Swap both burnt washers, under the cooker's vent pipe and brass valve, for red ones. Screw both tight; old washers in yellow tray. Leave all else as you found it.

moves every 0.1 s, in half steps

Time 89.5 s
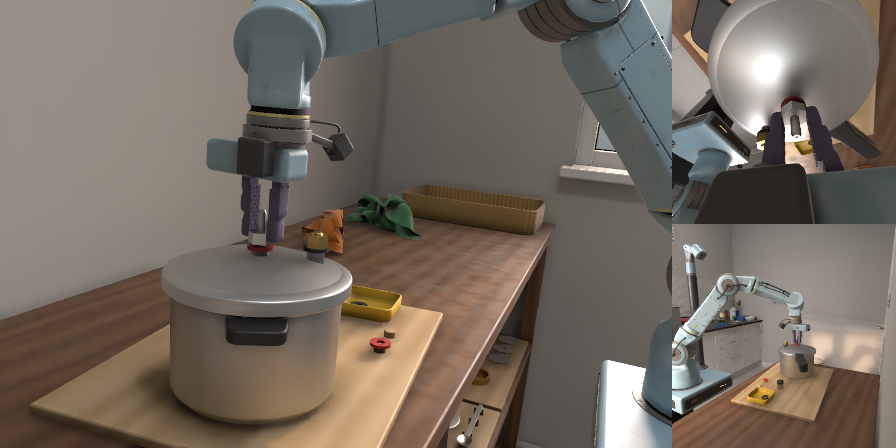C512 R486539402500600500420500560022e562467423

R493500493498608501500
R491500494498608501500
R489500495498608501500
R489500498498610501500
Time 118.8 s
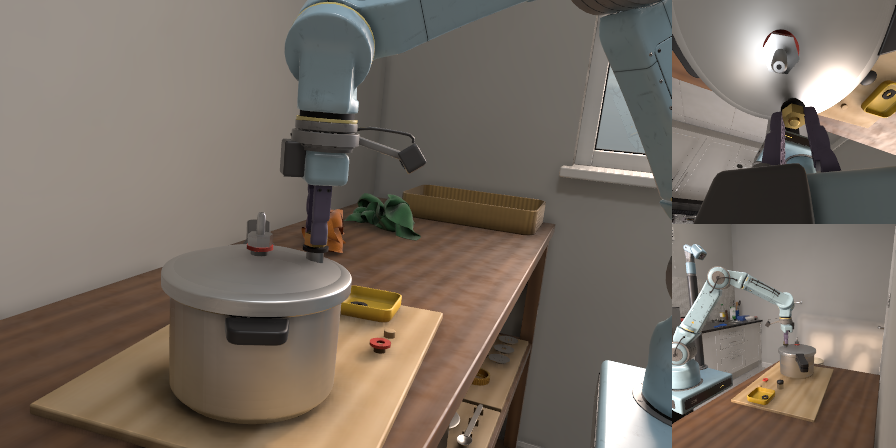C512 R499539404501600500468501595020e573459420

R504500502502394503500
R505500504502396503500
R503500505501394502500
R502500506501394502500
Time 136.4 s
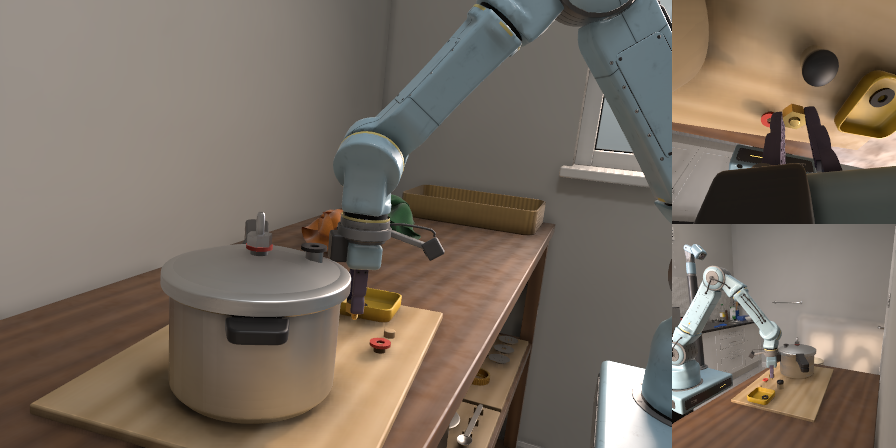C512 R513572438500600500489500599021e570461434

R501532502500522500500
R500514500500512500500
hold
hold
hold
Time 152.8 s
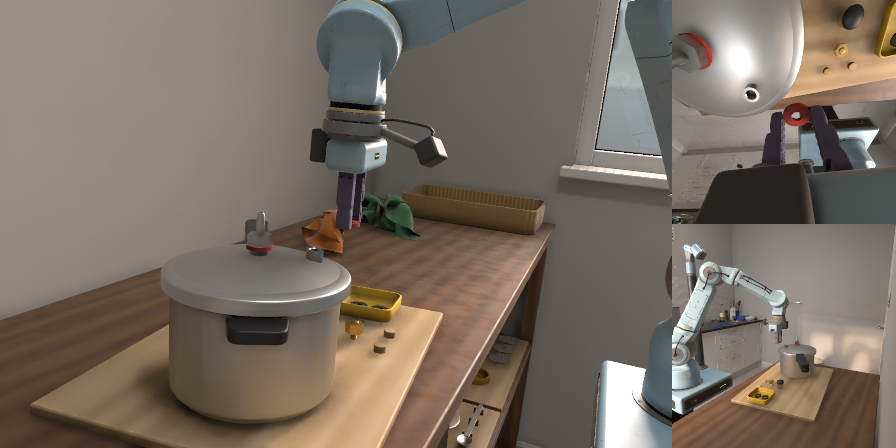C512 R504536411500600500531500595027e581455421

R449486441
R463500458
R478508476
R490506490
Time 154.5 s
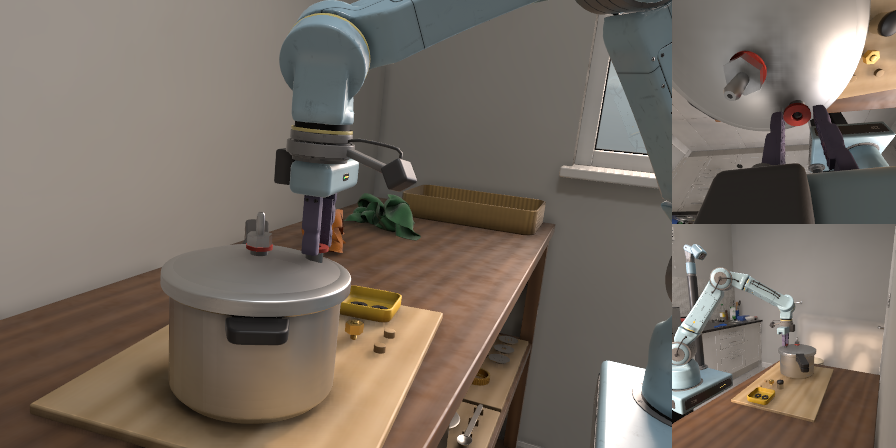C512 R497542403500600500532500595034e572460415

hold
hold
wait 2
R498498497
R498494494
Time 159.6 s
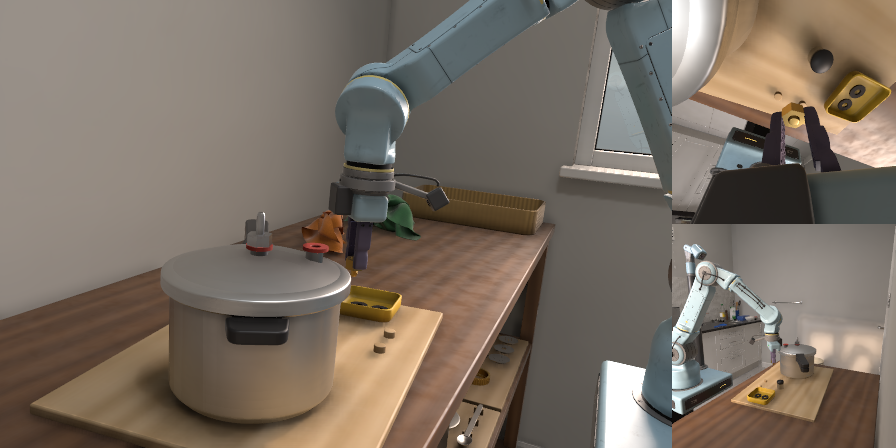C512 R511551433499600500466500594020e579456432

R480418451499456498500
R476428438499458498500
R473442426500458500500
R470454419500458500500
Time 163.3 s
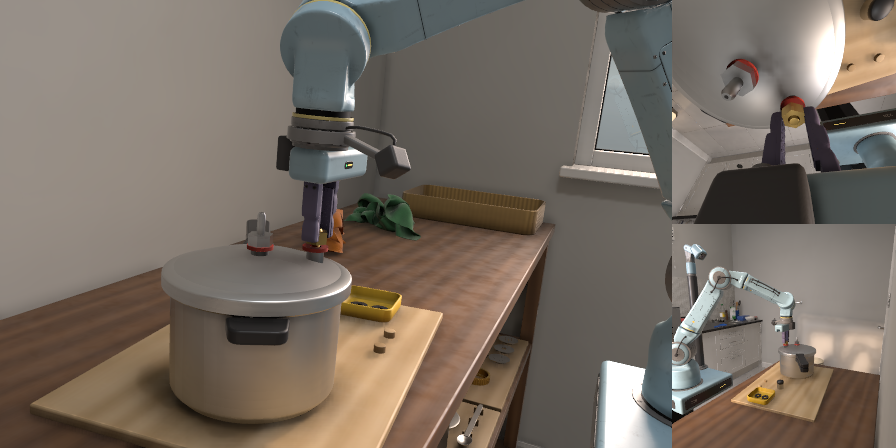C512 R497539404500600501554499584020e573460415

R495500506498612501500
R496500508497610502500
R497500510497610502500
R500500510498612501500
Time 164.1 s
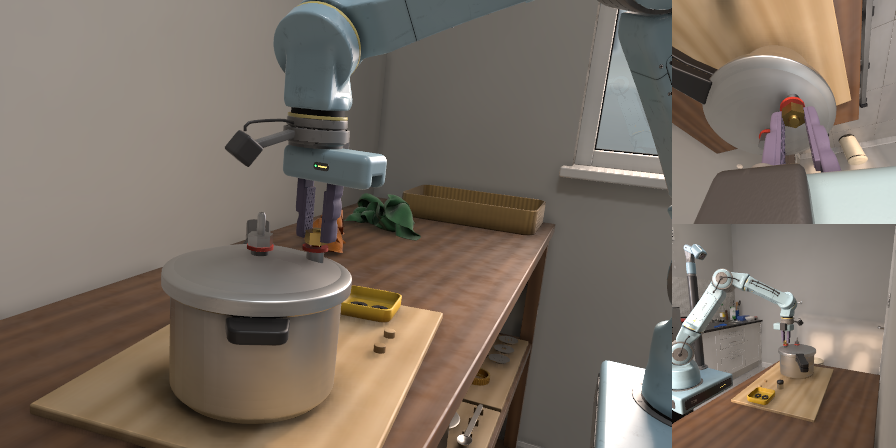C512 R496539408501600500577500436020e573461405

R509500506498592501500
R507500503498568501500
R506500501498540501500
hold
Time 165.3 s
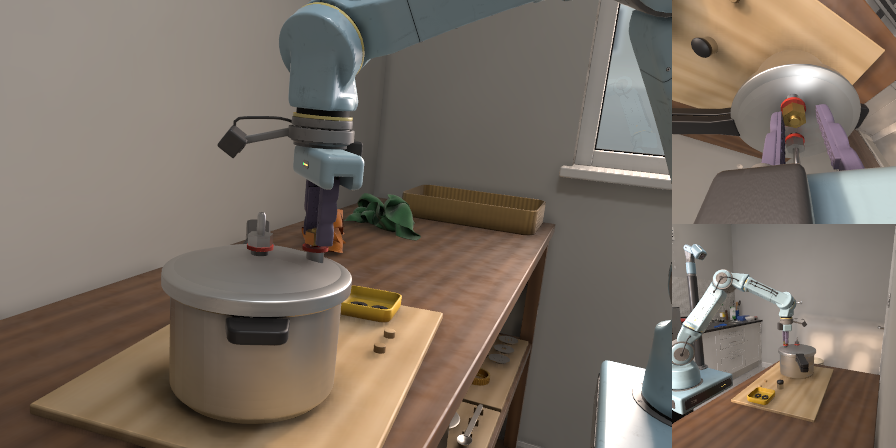C512 R497539409500600500537500407032e574462402

R488498504500424500500
R488500496500400500500
R492500489502388499500
R492500486502386499500
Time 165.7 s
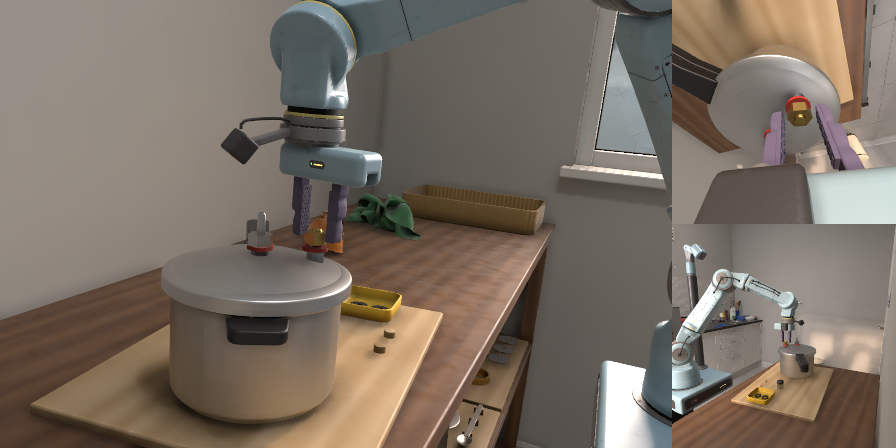C512 R495539408500600500588500453032e572462407

R497500485500386500500
R498500484500384500500
R502500486502386499500
R504500485503386500500
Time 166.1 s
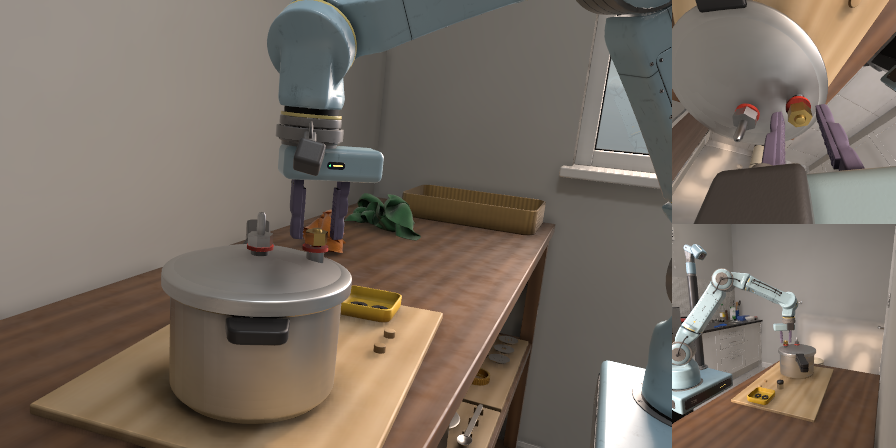C512 R494539405500600500593500537032e571461412

R508500487500388500500
R512500489500392500500
R513500494502392499500
R514500495503392500500
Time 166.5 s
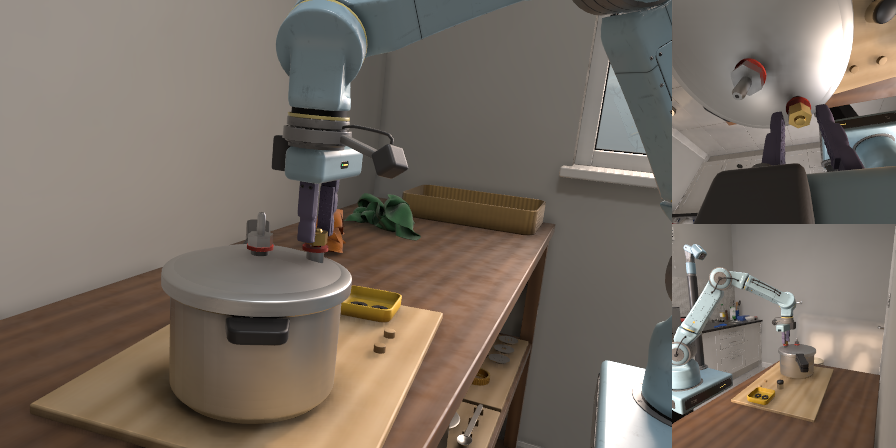C512 R497539403500600500534500594032e572460417

R514500500500392500500
R516500501500390500500
R513502505502392499500
R512500506503396500500
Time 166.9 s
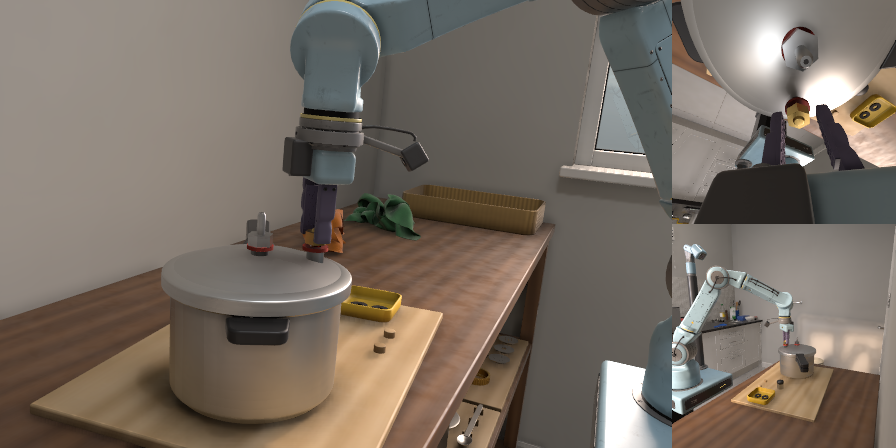C512 R500539403500600500453500588032e574459422

R511500509501396502500
R511500512500396500500
R506500513500398500500
R502500513502396499500
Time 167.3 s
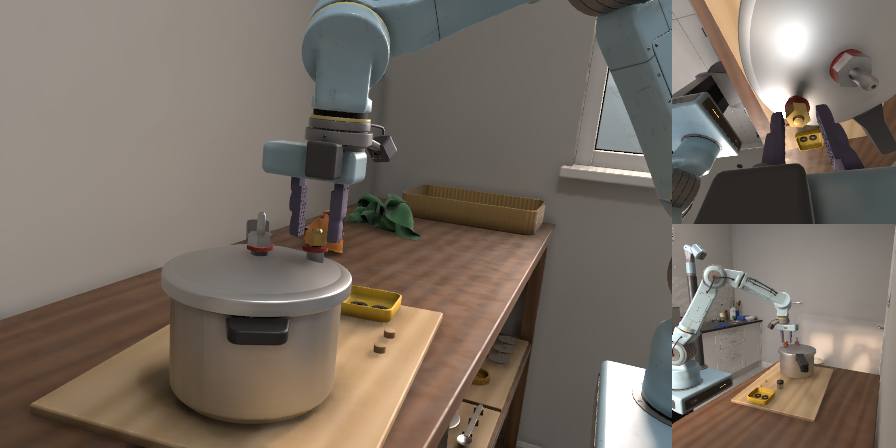C512 R502539405500600500404500529032e575458428

R500500514502396499500
R498500514500396500500
R498500514500396500500e497504520
R492500510500410500500
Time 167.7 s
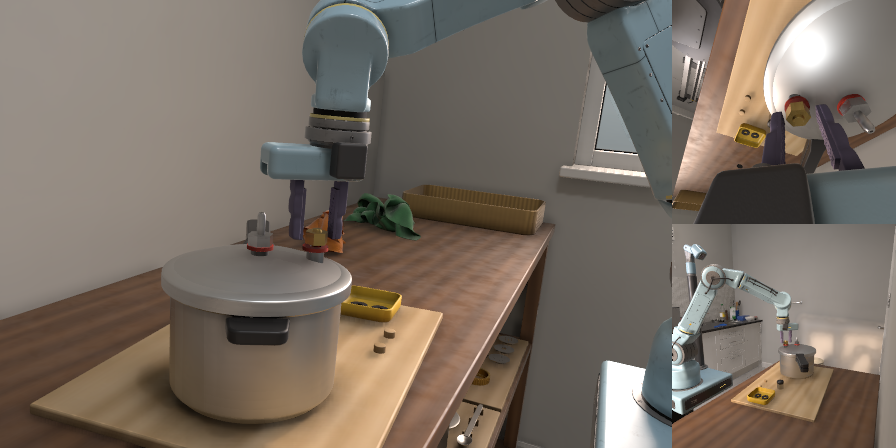C512 R502539408500600500413500452032e574459433

R488500501500430500500
R490502500500458500500
R496500498500484500500
hold
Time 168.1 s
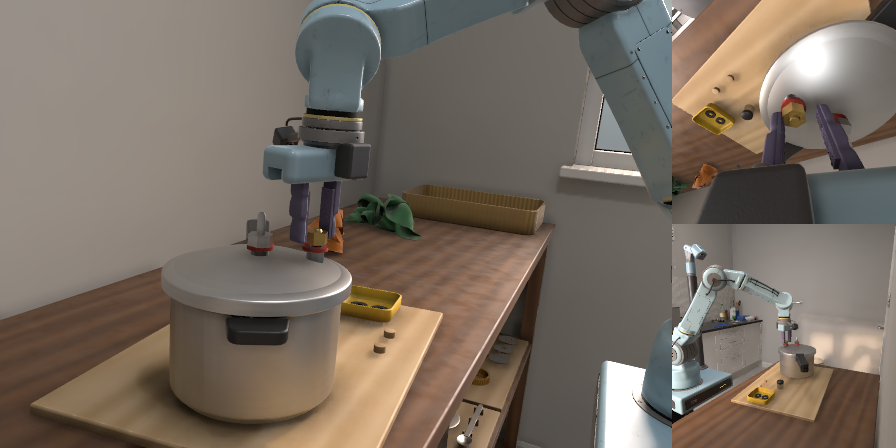C512 R500539409500600500434500425032e572460435

hold
R500500500500500500468
hold
hold
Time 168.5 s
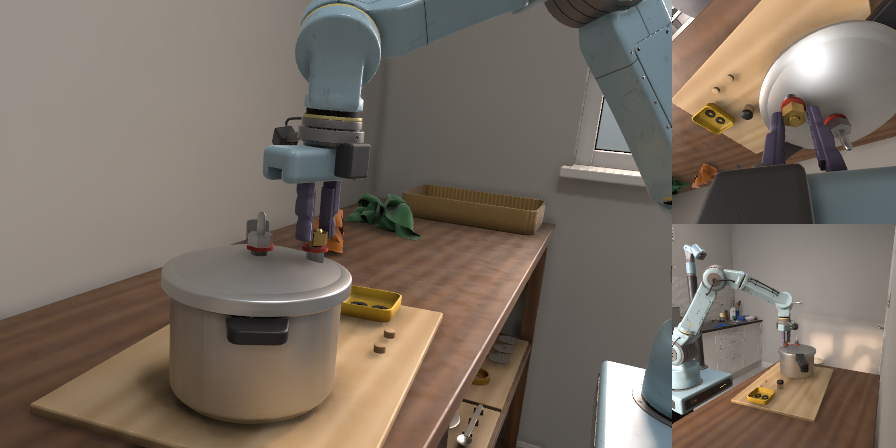C512 R500539409500600500434500425021e572460435

hold
hold
hold
R500500500500508500500
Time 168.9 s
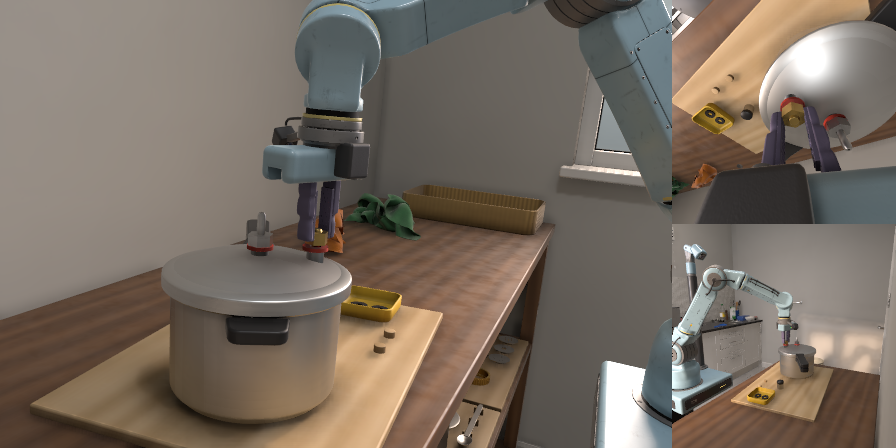C512 R500539408500600500434500425020e572460435

R502500499500530500500
R502502496500556500500
R504502495500580500500
R504502492500596500500
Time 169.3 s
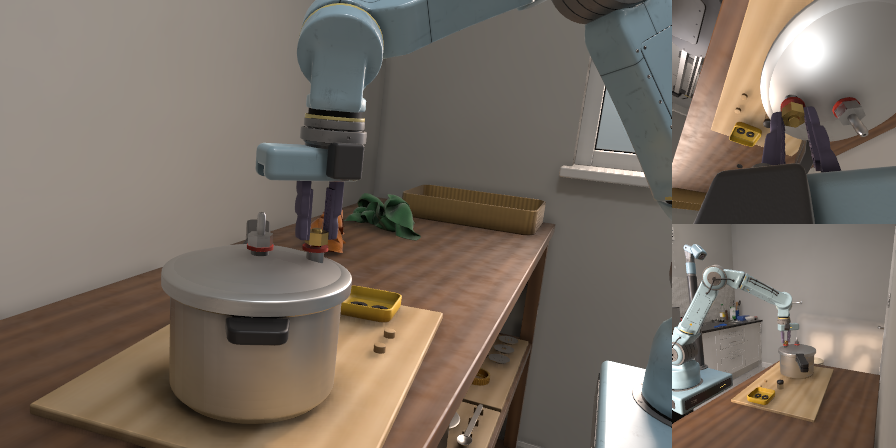C512 R501539407500600500407500464020e573459432

R503502490498602501500
R500502490498604501500
R499500491498604501500
R497500492498604501500
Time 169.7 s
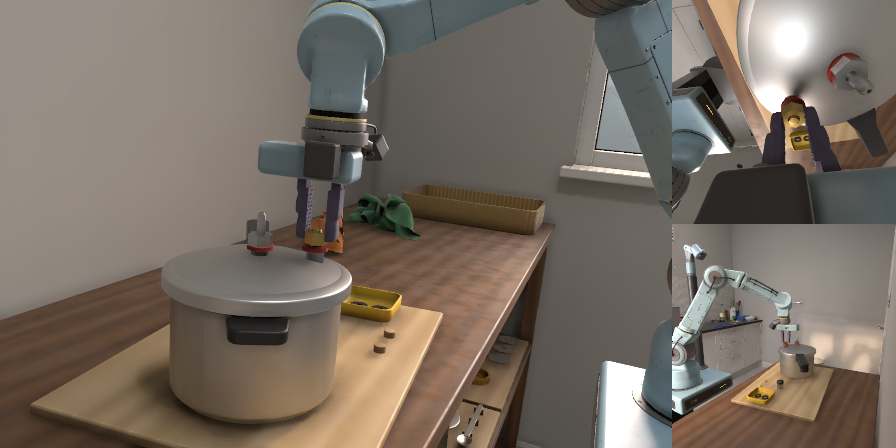C512 R501539406500600500409500542020e574459427

R496500491498604501500
R494500492498602501500
R494500495498604501500
R492500496498608501500
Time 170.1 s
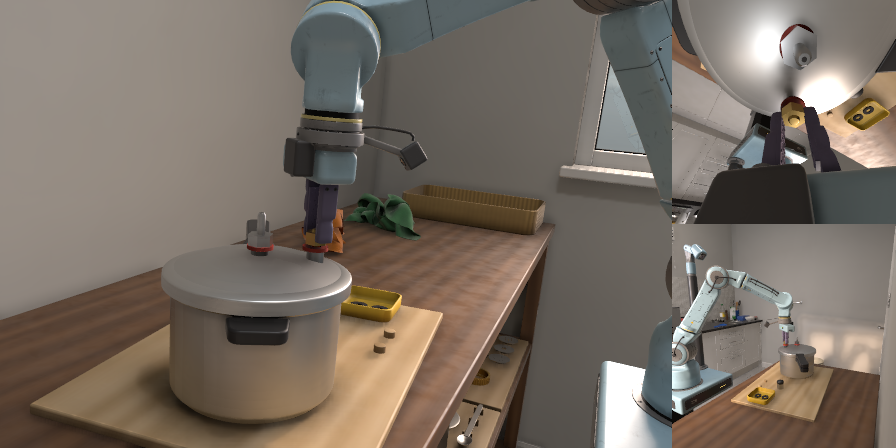C512 R499539404500600500466500594020e574459422

R490500497498608501500
R490500500498608501500
R491500501498608501500
R492500503498610501500
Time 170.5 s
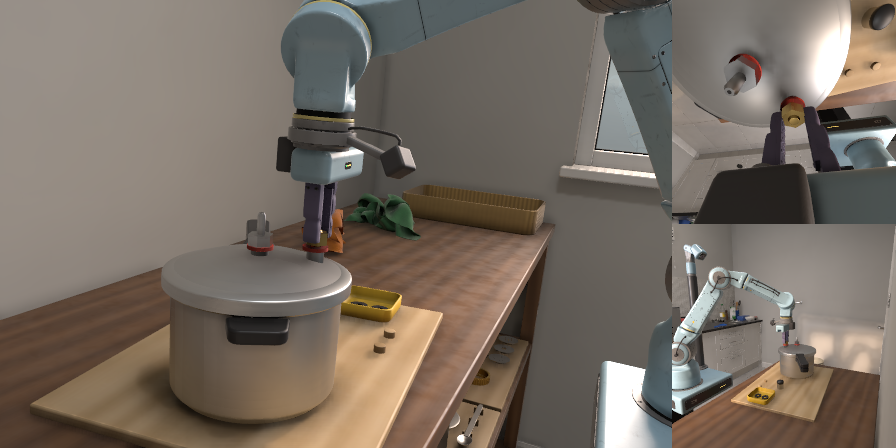C512 R497539404500600501547499588020e573460417

R492500506498608501500
R495500506498608501500
R496500508498608501500
R497500510498610501500
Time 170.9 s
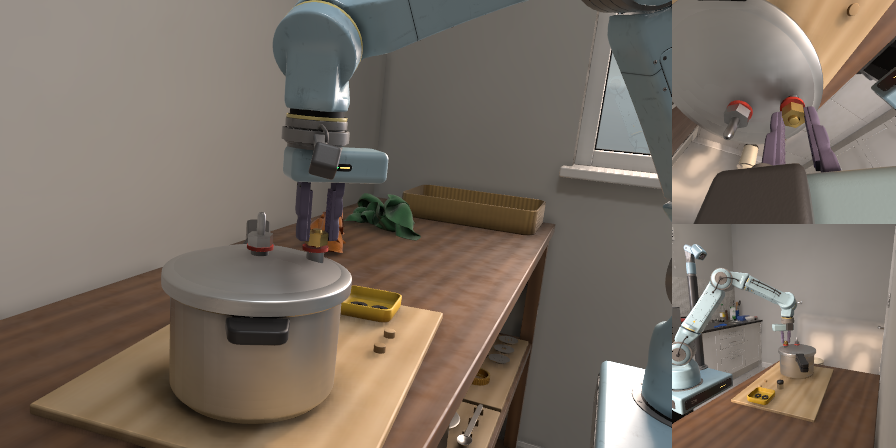C512 R496539406501600501597499525020e572461412

R500500510497610502500
R501500509497610502500
R504500509498612501500
R506500508498614501500
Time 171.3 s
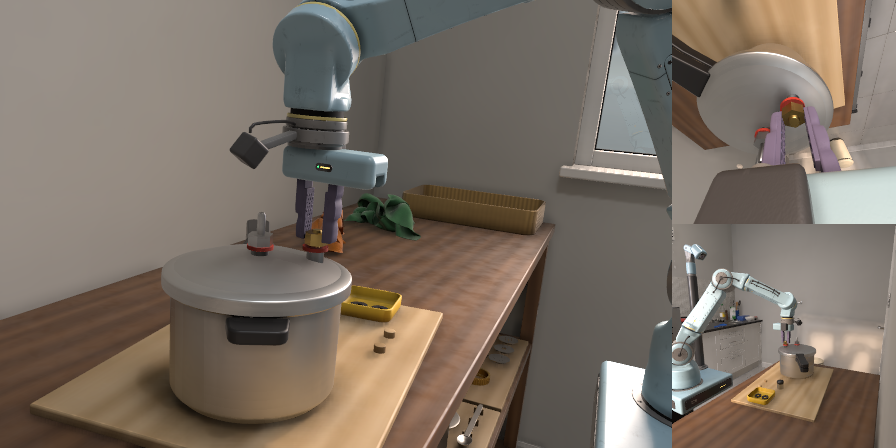C512 R496539408501600500583500444020e573461407

R507500507498612501500
R506500505498594501500
R505500504498566501500
R504500502498536501500e506500484
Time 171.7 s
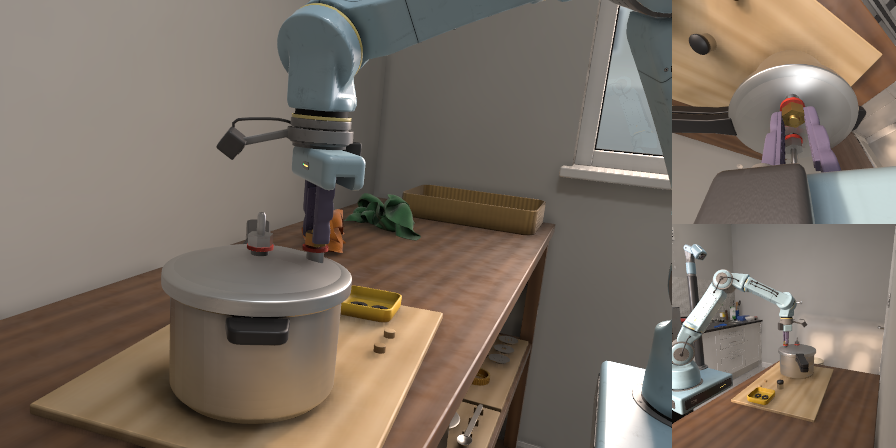C512 R497539409501600500534500406020e574462402

hold
R502500499500502500500
hold
hold
R500500500500498500512
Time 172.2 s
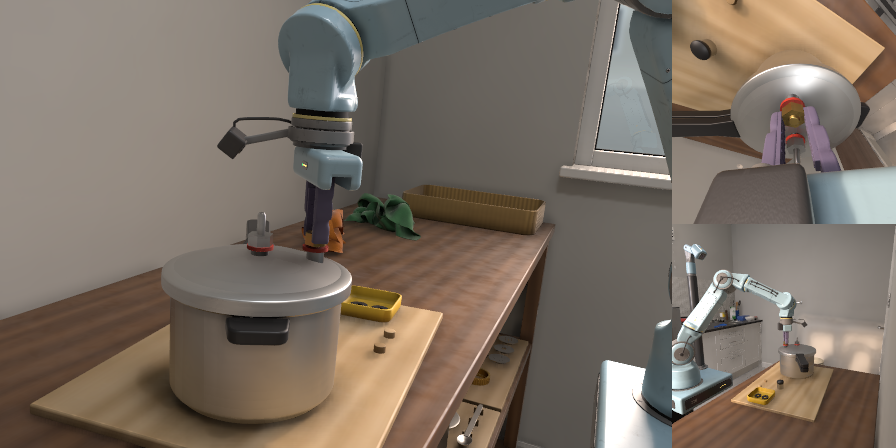C512 R497539409501600500532500405020e574462401

hold
hold
hold
R500500500500498500500
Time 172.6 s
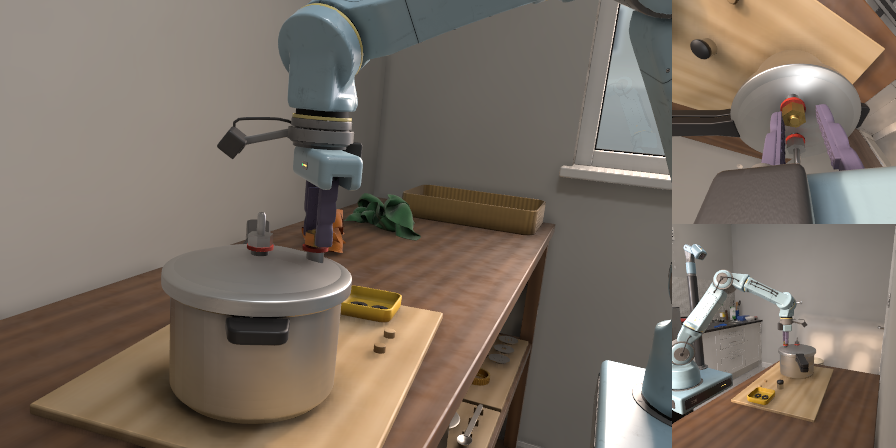C512 R497539409501600500532500405032e574462401

R497500502500478500500
R492500506500454500500
R488500504500424500500
R489500495500398500500
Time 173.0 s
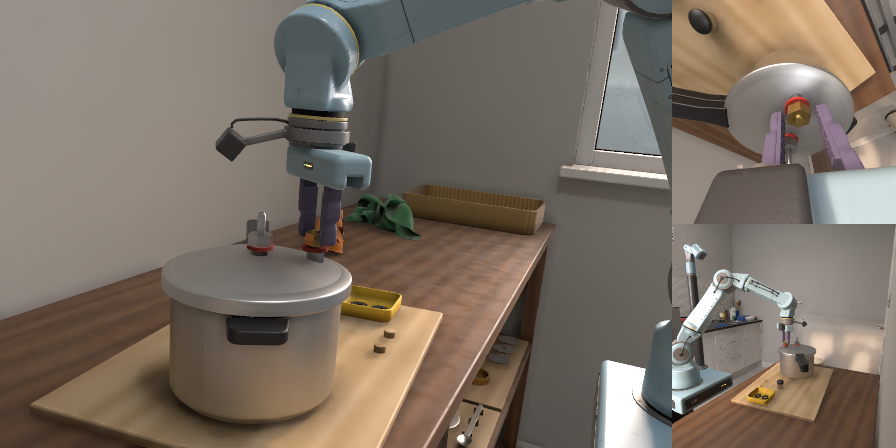C512 R496539409500600500562500422032e573462404

R490498490500388500500
R492500486503386500500
R496500483503386500500
R500500483500384500500
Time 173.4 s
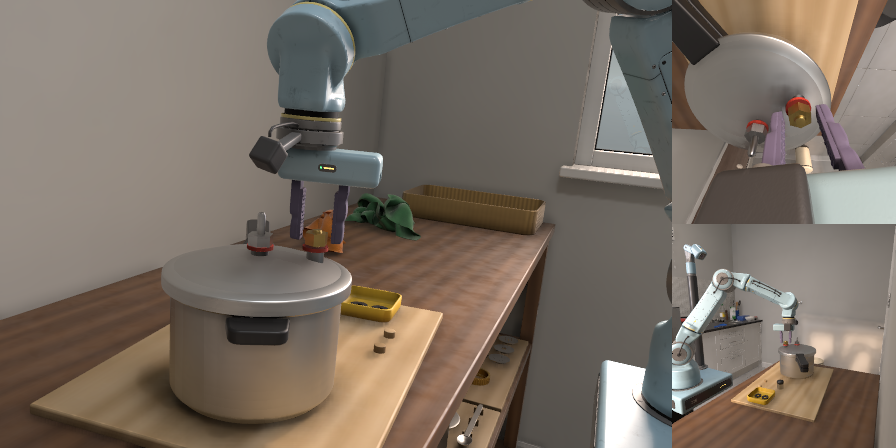C512 R494539406500600501600500496032e571462409

R502500486500384500500
R506500488502386499500
R509500489502390499500
R510500490502392499500
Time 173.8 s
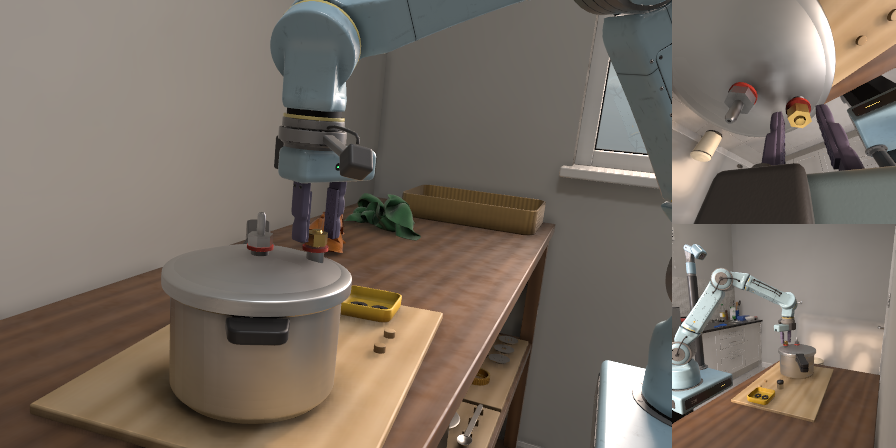C512 R495539404500600500568500574032e572461414

R514500492500390500500
R515500494500392500500
R514500500501392502500
R514500502503392500500
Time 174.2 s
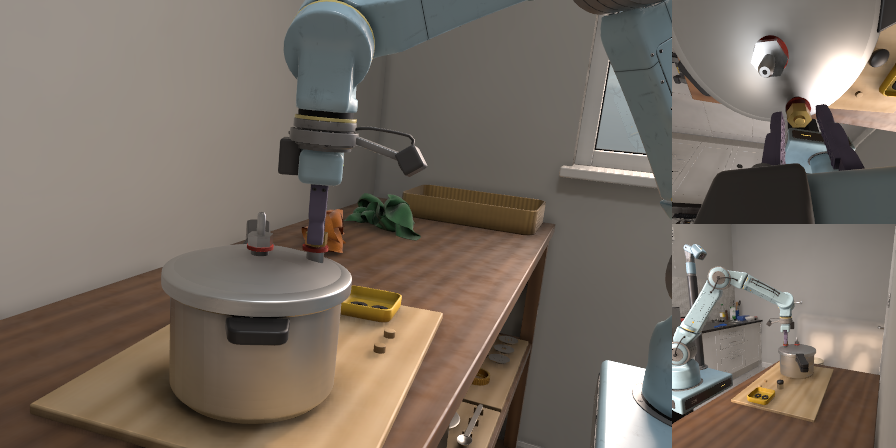C512 R498539403500600500490500600032e573459420

R513500505502394499500
R513500508500394500500
R510500510500396500500
R508498511501396502500
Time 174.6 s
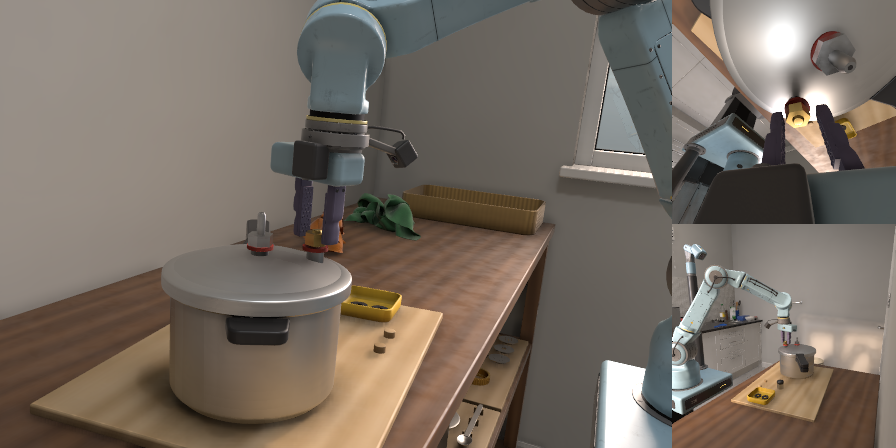C512 R501539404500600500422500562032e574458425

R506500513503396500500
R505500514502396499500
R500502514500396500500
R496502515500396500500
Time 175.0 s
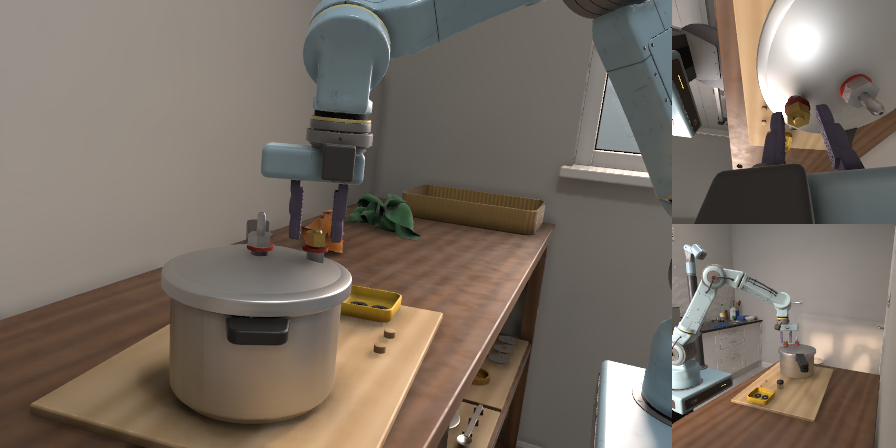C512 R502539407500600500401500487032e574458431

R495500513500398500500
R490500507500412500500
R490500502500432500500
R493500497500460500500
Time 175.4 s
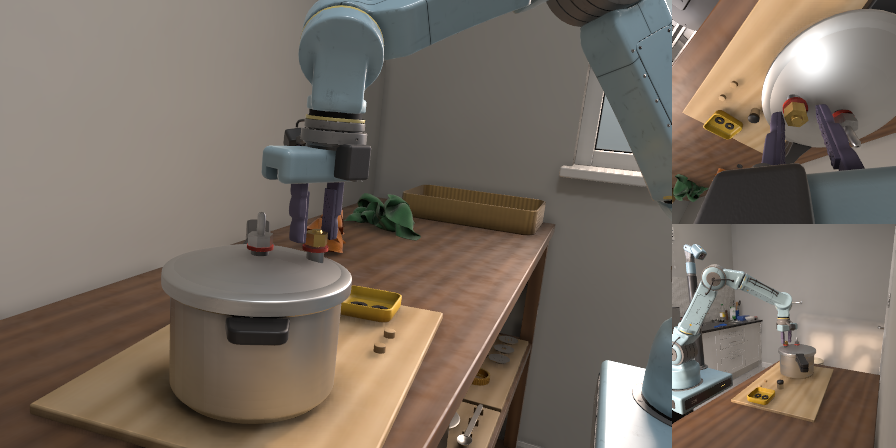C512 R500539409500600499430500429032e572460436

hold
R500500500500498500500
hold
R500500500500500500468
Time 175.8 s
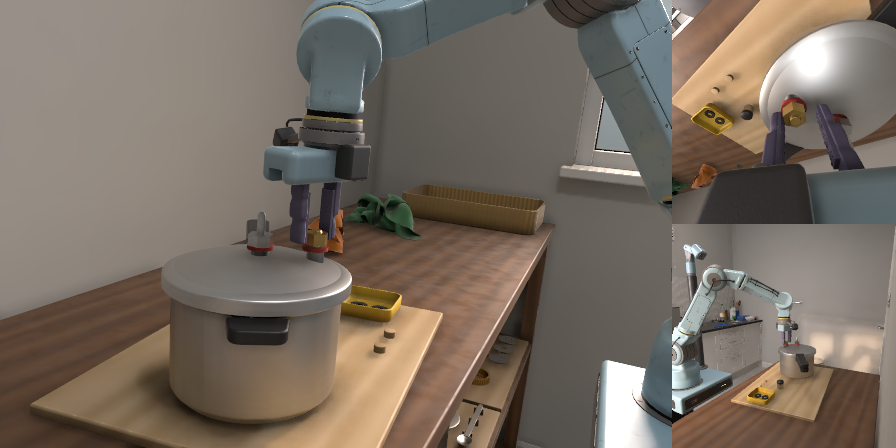C512 R500539409500600500434500425032e572460436

hold
hold
hold
R500500500
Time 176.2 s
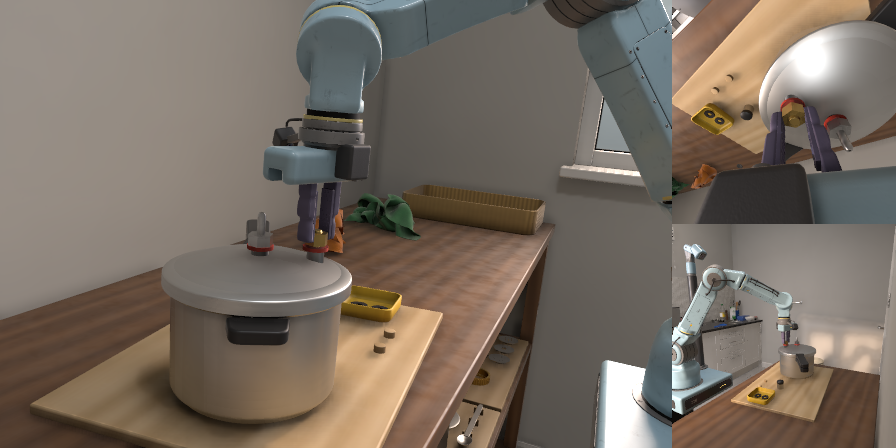C512 R500539408500600500434499424020e572460436

hold
R500500500500502500500
R502500499500520500500
R503502498500544500500
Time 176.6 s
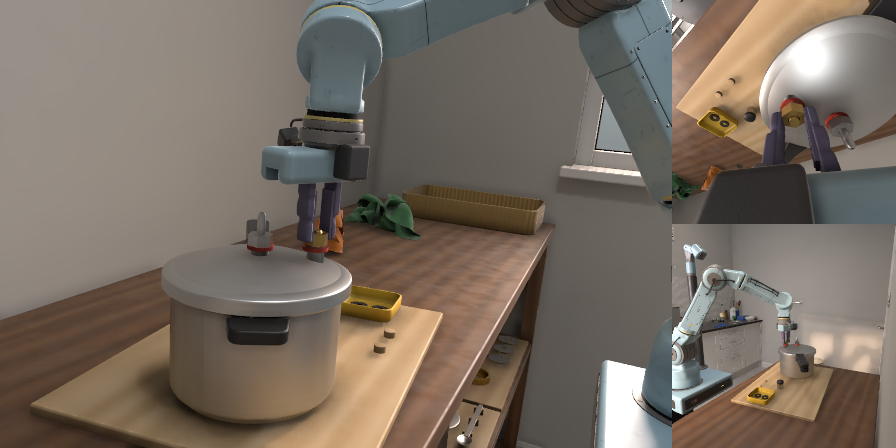C512 R500539408500600500427500432020e572460435

R504502495500570500500
R504502492500592500500
R503502490499602498500
R500502490497604500500
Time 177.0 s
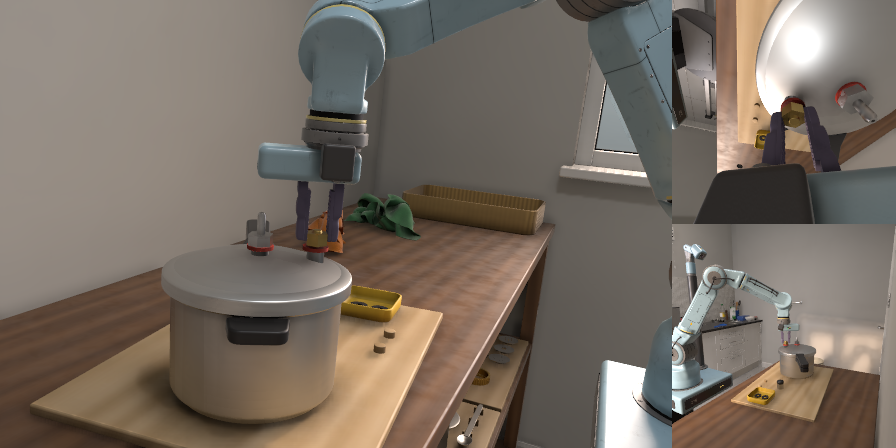C512 R501539407500600500400500495020e573459431

R499502491498604501500
R496502491498604501500
R494502492498604501500
R493502493498604501500
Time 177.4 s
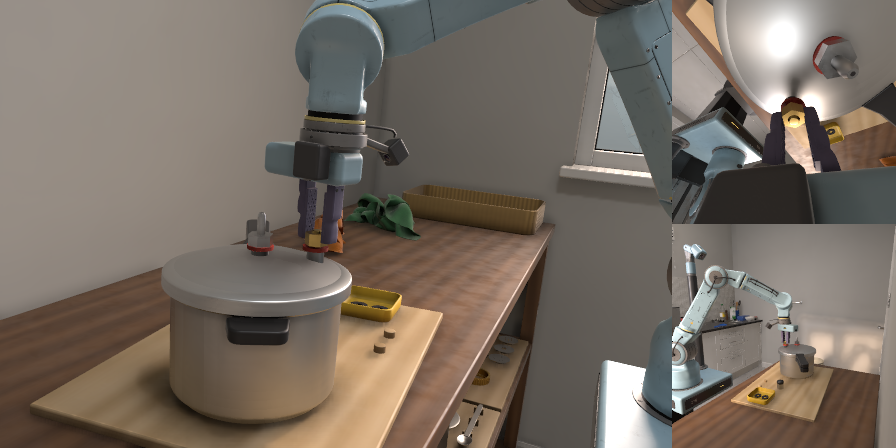C512 R500539405500600500427500568020e574459425

R491502494498604501500
R489502495498606501500
R489502498498608501500
R490500500498610501500
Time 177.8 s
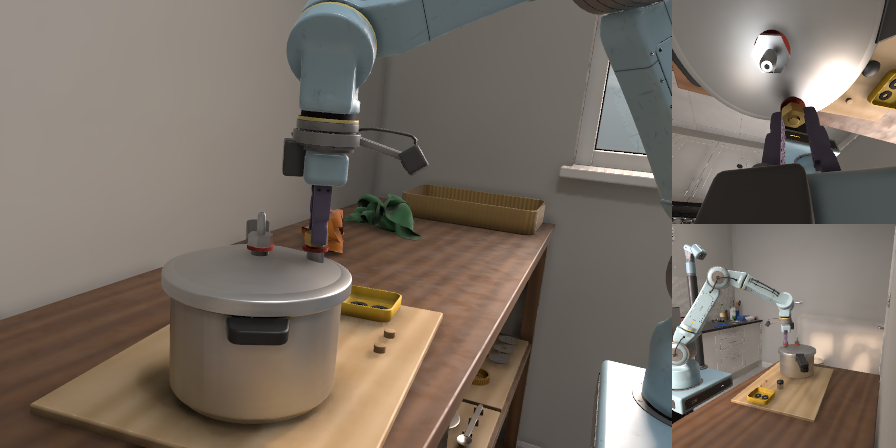C512 R499539404500600501499499600020e573459420

R488500501498610501500
R491500504498608501500
R490500507498608501500
R491500509498610501500
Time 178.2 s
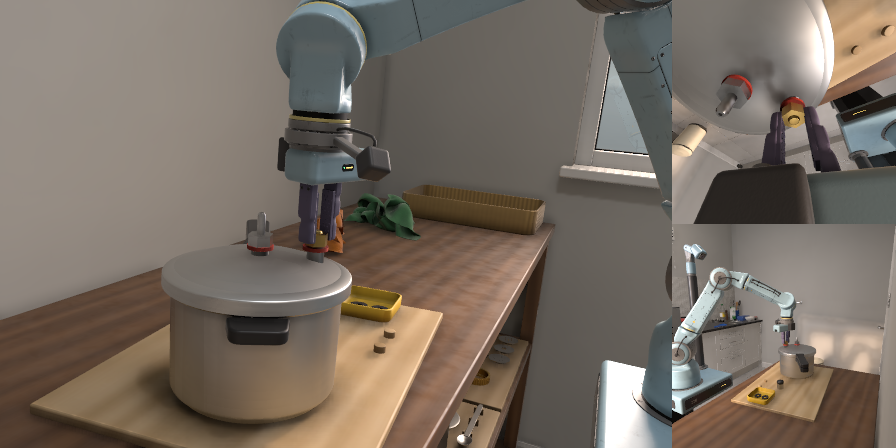C512 R497539405501600501573499568020e572460415

R494500509497608502500
R495500511498608504500
R498500511498608501500
R501500512498610501500
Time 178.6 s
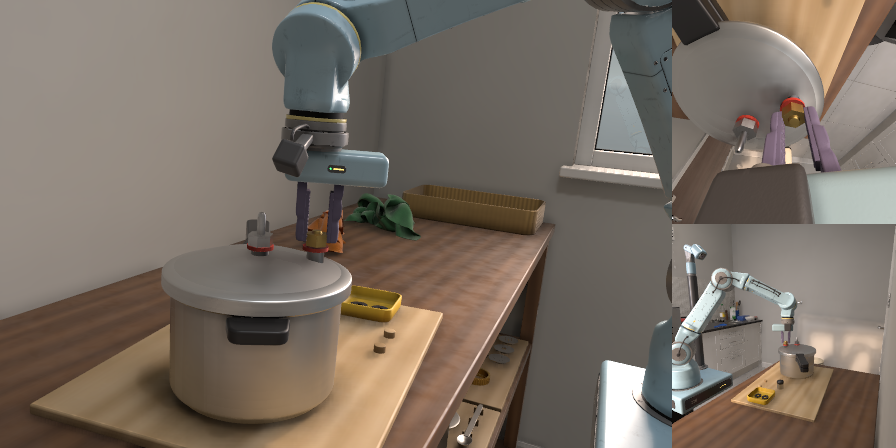C512 R496539406500600500600500492020e572461411

R502500510498612501500e505504469
R505500511498614501500
R507500510498614501500
R507500507498602501500
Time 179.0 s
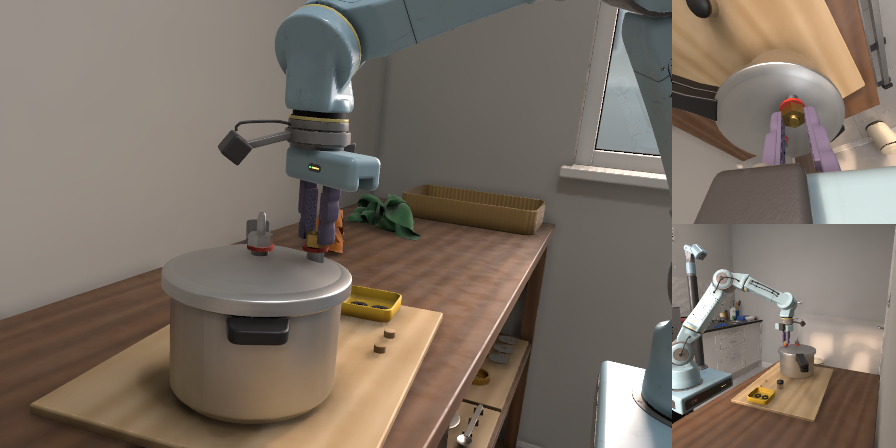C512 R497539408501600500559500420020e573462404

R506500505498578501500
R505500504498550501500
R503500500501522502500
hold
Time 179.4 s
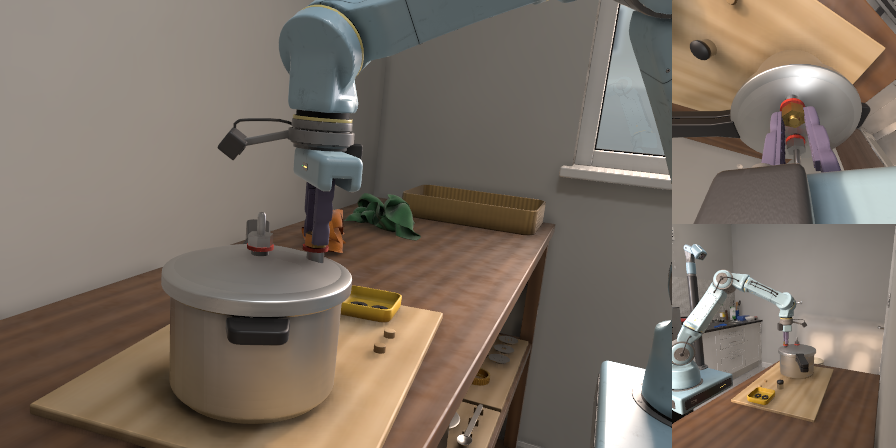C512 R497539409500600500531500405020e574462401

hold
R501500502500498500512
hold
hold
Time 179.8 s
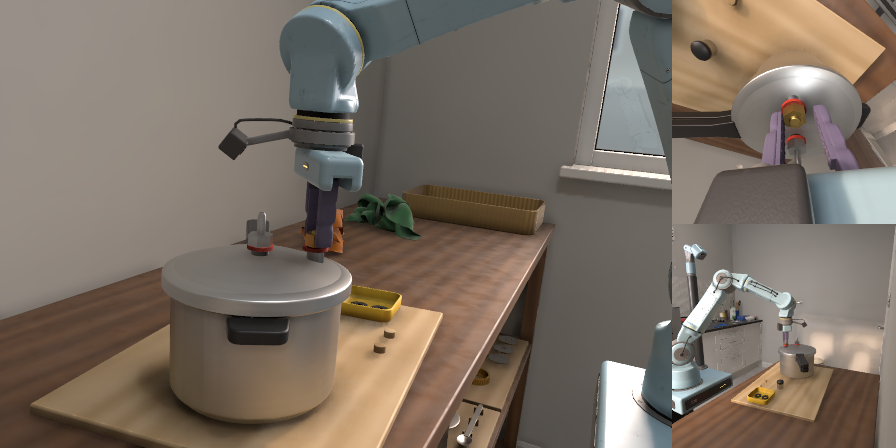C512 R497539409500600500532500405032e574462401

hold
R499500498500496500500
R495500503500476500500
R489500505500450500500
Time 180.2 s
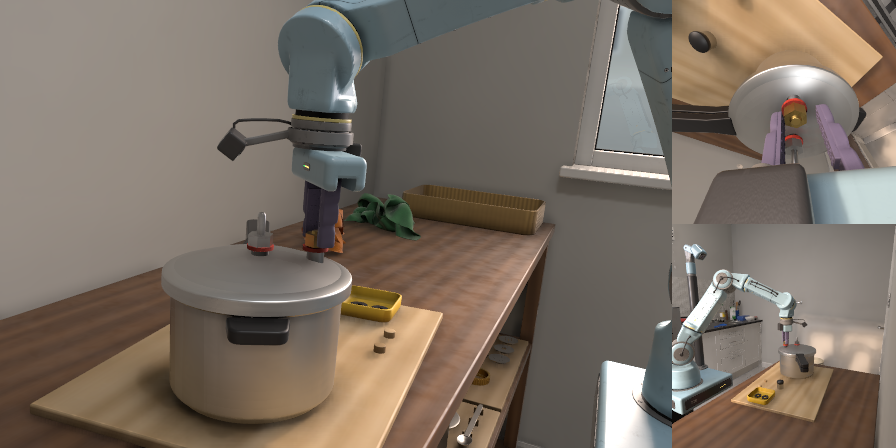C512 R497539409500600500544500410032e574462402

R487500502500420500500
R488500494503396500500
R490498490503388500500
R494498487500388500500
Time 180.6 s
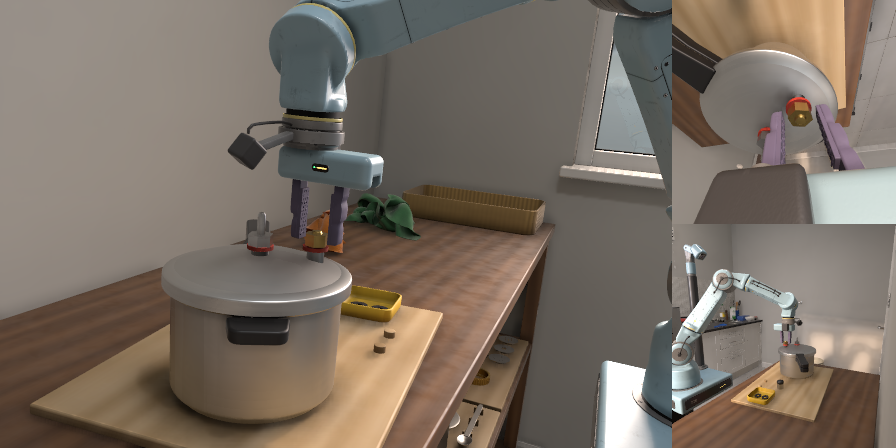C512 R494539408500600500594500467032e572462407

R497500485500386500500
R500500483502386499500
R503500483502384499500
R505500487502386499500
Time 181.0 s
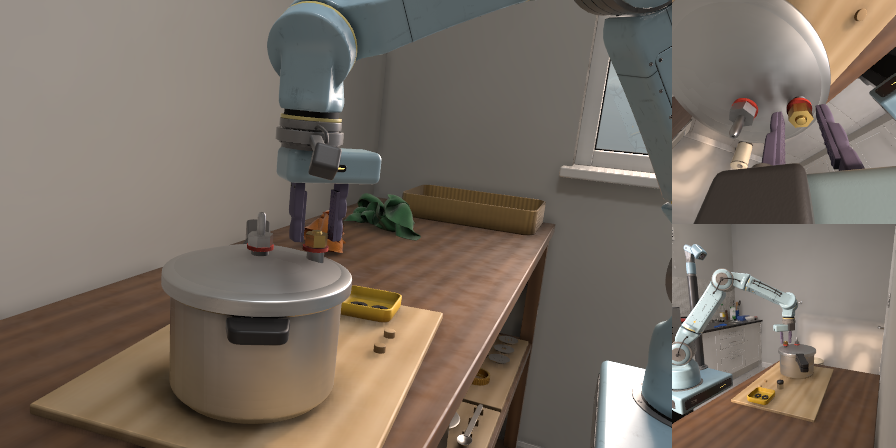C512 R494539405500600500586500551032e571461412

R510500490500390500500
R513502491500390500500
R513500494502390499500
R514500495503390500500
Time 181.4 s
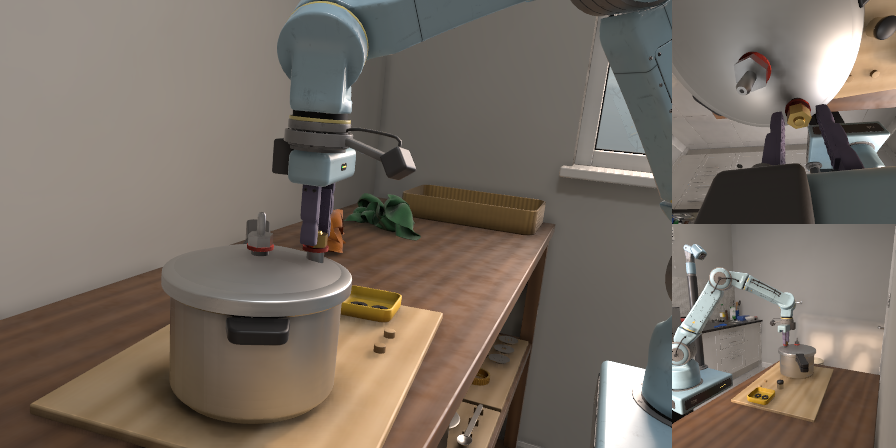C512 R497539403500600500519500598032e572460417

R514500500501392502500
R515500504500394500500
R513500505502392499500
R512500506502396499500
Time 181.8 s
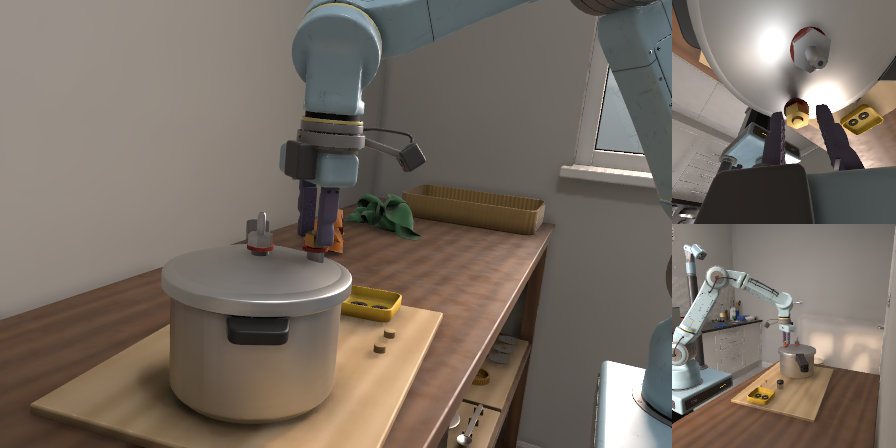C512 R500539403500600500441500581032e574459423

R511500509500396500500
R508500511500396500500
R505500514501398502500
R502500513500398500500
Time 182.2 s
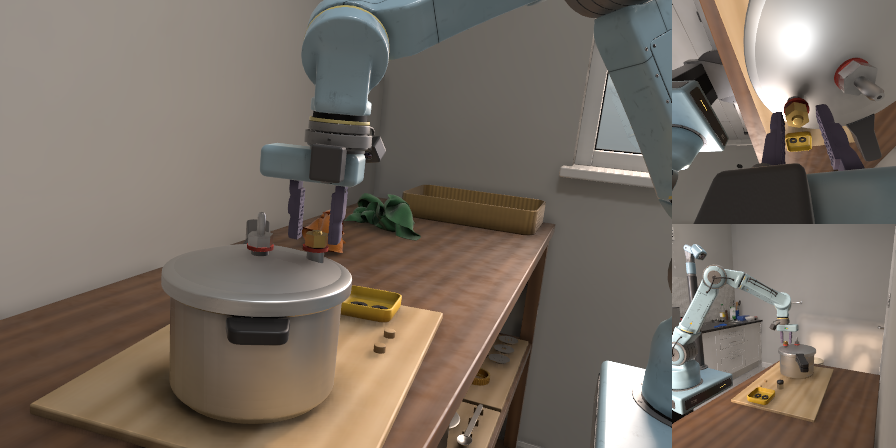C512 R502539406500600500401500515032e574458428

R500500514502396499500
R498500514502396499500
R496500512500398500500
R491500509500414500500
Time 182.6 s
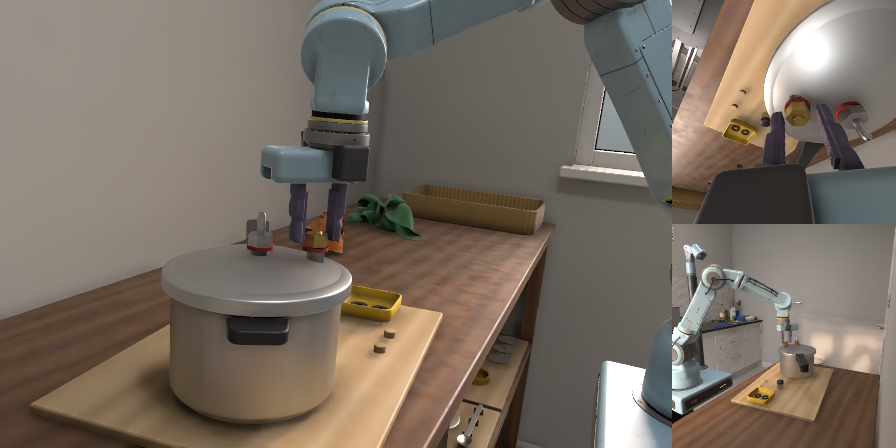C512 R501539409500600500419500442032e573459434

R490502502500436500500
R492502499500462500500
R497500500
hold
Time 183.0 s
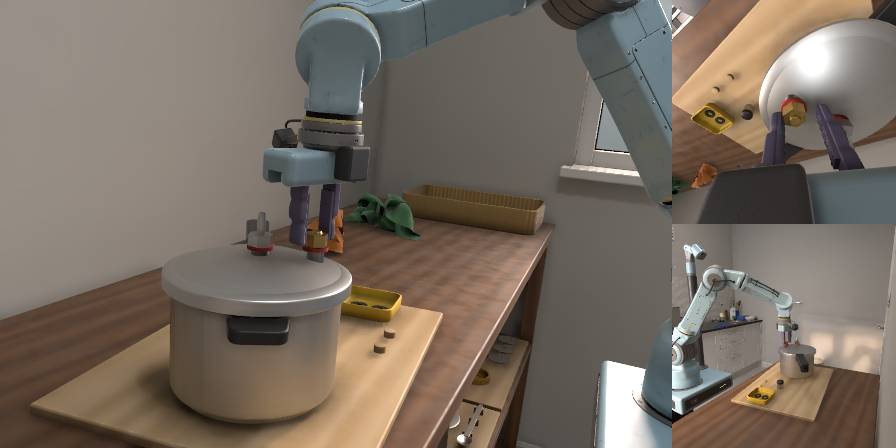C512 R500539409500600500434500425032e572461436

hold
R500500500500500500468
hold
hold
hold
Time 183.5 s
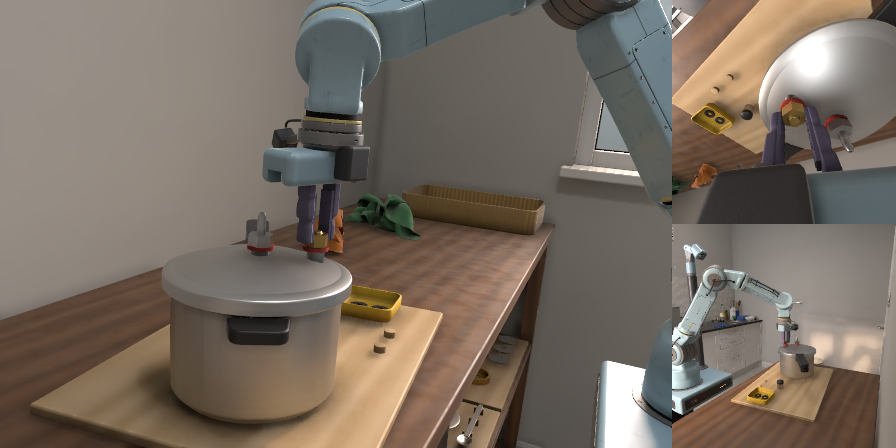C512 R500539409500600500434500424021e572461436

R500500500
hold
R502500499500512500500
R502500499500534500500
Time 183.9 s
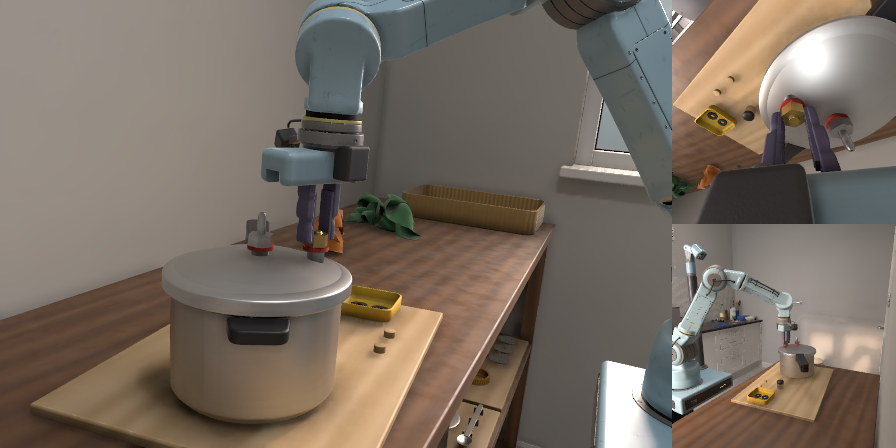C512 R500539409500600500429500429020e572460436

R502502496500558500500
R504502495498582501500
R504502492498600501500
R503502490498604501500
